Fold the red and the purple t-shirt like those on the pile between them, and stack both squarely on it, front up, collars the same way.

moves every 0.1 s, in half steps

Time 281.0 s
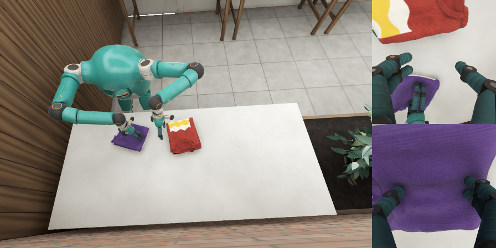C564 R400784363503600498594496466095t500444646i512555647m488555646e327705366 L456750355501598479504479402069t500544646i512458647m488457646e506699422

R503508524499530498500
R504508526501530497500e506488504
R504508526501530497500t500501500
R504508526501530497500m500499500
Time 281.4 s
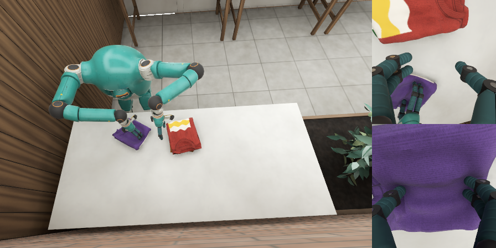C564 R400784368502600498584497446093t500445645i512555647m488556647e329702367 L456750355501598479504479402069t500544646i512458647m488457646e506700422

R504508526501530497500
R503508524499530498500
R503508524498530496500t500499500
R503508524498530496500
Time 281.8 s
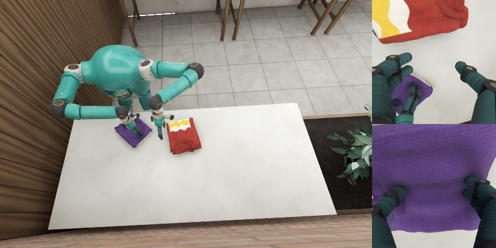C564 R401784373502600497571496429093t500445645i512555647m488555647e331701368 L456750355501598479504479402069t500544646i512458647m488457646e506700422

R503508524499528498500
R503508524499528498500t500499501
R503508524499528498500e511486506
R503508523499528498500t500499501
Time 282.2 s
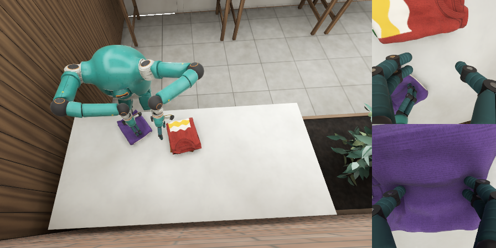C564 R402784377501600497555497417094t500444646i512555647m488555647e333699369 L456750355501598479504479402069t500544646i512458647m488457646e506699422

R503508523499528498500
R503508523499528498500
R503508523499526498500
R505508522499526498500t500498500
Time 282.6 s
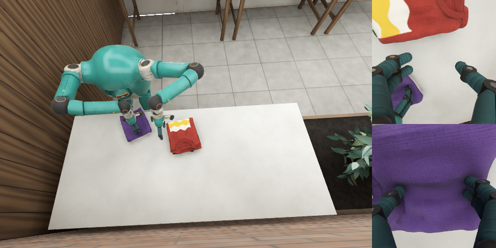C564 R402784382501600497538497407093t500445646i512555647m488555647e335697370 L456750355501598479504479402069t500544646i512458647m488457646e506699422

R505508522497526497500
R503508523497524499500
R502508521497524499500
R503508518497524499500
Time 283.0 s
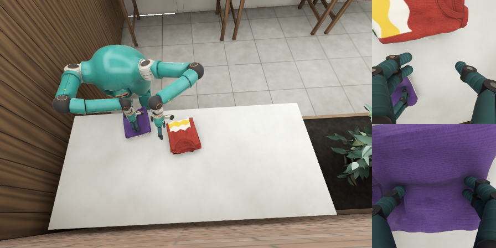C564 R403784386501600497521497402094t500444646i512555647m488555647e337696371 L456750355501598479504479402069t500544646i512458647m488457646e506699422

R503508518497524499500
R502510521497522499500e516490508
R502510521497522499500e516490508
R503508518498520501500e516490508
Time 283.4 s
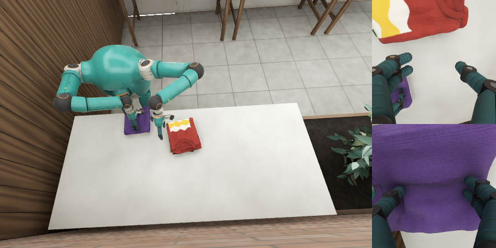C564 R403784389500600497504497400094t500444645i512555647m488555647e339694372 L456750355501598479504479402069t500544646i512458647m488457646e506699422

R502508510498514501500
Rt500498500
hold
Rt500498500
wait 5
Ri500499500
hold
hold
hold
Rt500498501
hold
hold
hold
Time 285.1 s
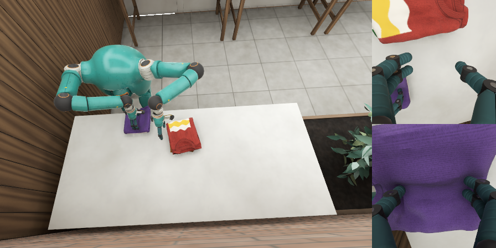C564 R404784390500600497501497400094t500444646i512555647m488555647e340693373 L456750355501598479504479402069t500544646i512458647m488457646e506699422

R499510503t500498500
hold
hold
hold
hold
Ri500500501
Rt500497499
hold
hold
Ri500500499
hold
hold
hold
Rt500498501
hold
hold
Ri500499500
hold
hold
hold
hold
hold
Ri500499501
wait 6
Rt500498500
hold
Ri500500499
Rm500500499
hold
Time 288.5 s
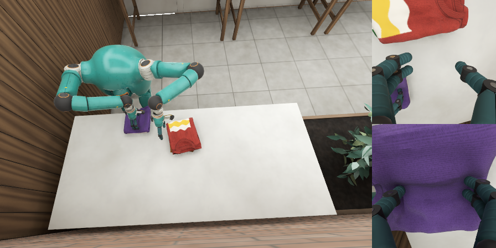C564 R404784390500600497500497400094t500444646i512555646m488555646e340693373 L456750355501598479504479402069t500544646i512458647m488457646e506699422

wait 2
Rm500500501
Ri500499501m500499501
R501500502
R498486501498498501500t500499500i500498501
R498476501498496501500t500504500i500496500m500496500
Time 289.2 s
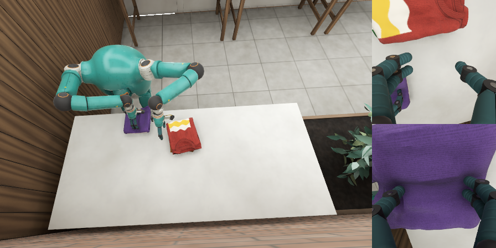C564 R403782390500600497502497400094t500443646i512554647m488554647e340693373 L456750355501598479504479402069t500544646i512458647m488457646e506699422

R500472500t500510500i500492500m500492500
R499472498497498499500t500515500i500489500m500489500
R499474498500496500500t500499500i500501500m500501500
R497476499501490502500t500495500i500504500m500504500
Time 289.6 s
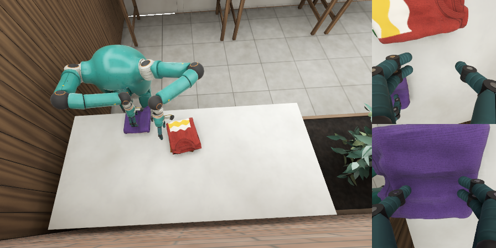C564 R403776390500600497505497400080t500451646i512548647m488548647e338690374 L456750355501598479504479402069t500544646i512458647m488457646e506699422

R497478497500482500500t500495500i500503500m500503500
R492478497498476501500
R488480496499474503500t500502500m500498500
R487480494499474503500t500505500i500499500m500498500
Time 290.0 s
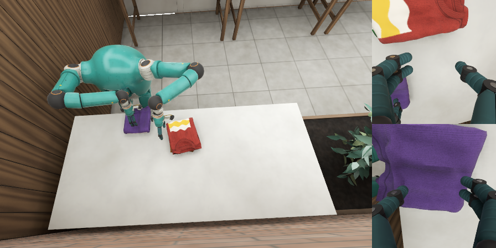C564 R401772389500600496523496403083t500449646i512550647m488549647e335688373 L456750355501598479504479402069t500544646i512458647m488457646e506699422

R484482493499474503500t500502500i500500499m500499500
R482482492498474501500t500501500i500499500m500499500
R477484492500474500500t500505500i500496500m500495500e472490500
R475484493501474502500t500502500m500496500e472490500
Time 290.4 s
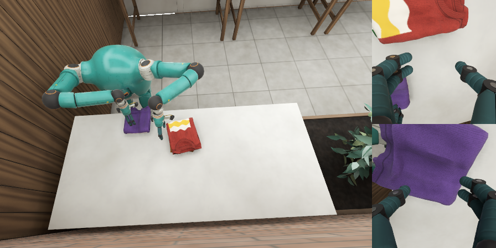C564 R398768388500600495539495408079t500452646i512548647m488548647e330687373 L456750355501598479504479402069t500544646i512458647m488457646e506699422

R475486491499476503500t500502500e473496498
R483492494498484501500t500497500i500499500
R494496496500494500500t500500499i500498500m500497500
Rt500499500i500499500m500499500
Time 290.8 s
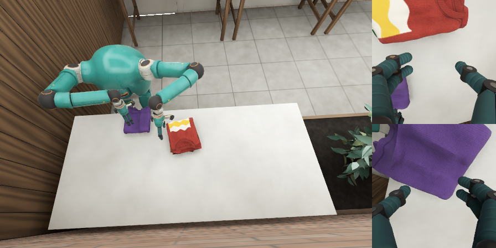C564 R394766387500600495550495414074t500453645i512545647m488544647e325687373 L456750355501598479504479402069t500544646i512458647m488457646e506699422

Rt500503500i500497500m500498500
Rt500501500i500500499m500501500
Ri500501500 B496501500
Ri500501500 B488504500
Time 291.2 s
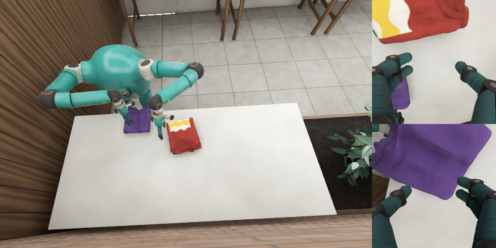C564 R394766387500600495550496414073t500454645i512545646m488544647e325687373 L456750356501598479504479402069t500544646i512458647m488457646e507699422

B478508501
L502498506500500500500 B467512501
B457515501
B450517501
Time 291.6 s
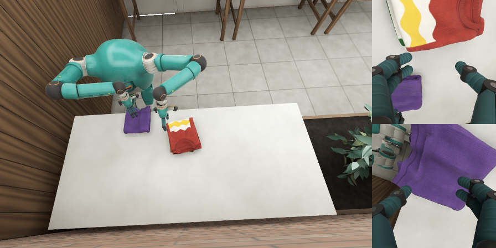C564 R400766403500600495550496414073t500454645i512545646m488544647e330687387 L461750372501598479504479402069t500544646i512458647m488457646e511699436

B445519501
B441521501
R501500502 B438522502
B438522502
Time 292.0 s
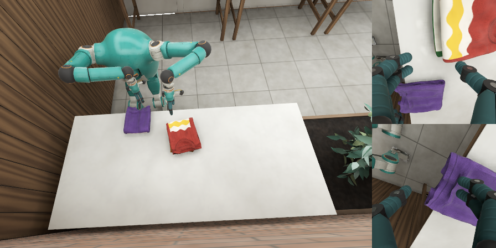C564 R408766430500600495551496414073t500454645i512545646m488544647e338687412 L470750399501598479505479402069t500544646i512458647m488457646e519699462

B440521501
B444520501
B449518501
B456515501
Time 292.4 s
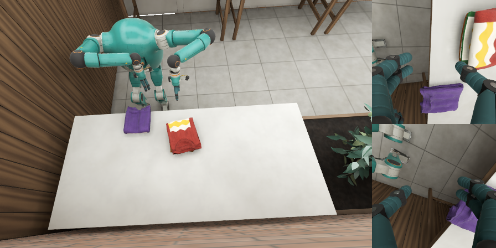C564 R416766455500600495551495414073t500454645i512545646m488544647e346687437 L478750424501598479505479402069t500544646i512458647m488457646e527699488

B465512501
B475509501
B485505500
hold
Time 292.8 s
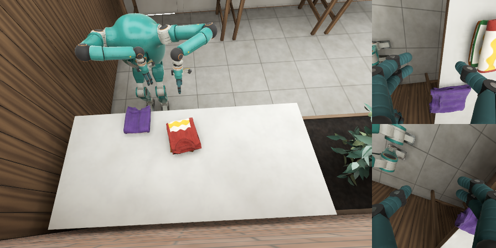C564 R419766465500600495551495414073t500454645i512545646m488544647e350687449 L481750434501598479505479402069t500544646i512458647m488457646e530699501

hold
hold
hold
hold
